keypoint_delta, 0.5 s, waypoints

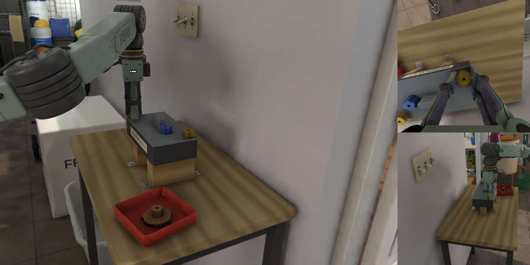R -173 294 868, 0 100 0, -25 0 97, 27. Camera 1214, 1 38 93, 100 -3 0

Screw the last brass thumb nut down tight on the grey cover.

R500501501483499508517499492
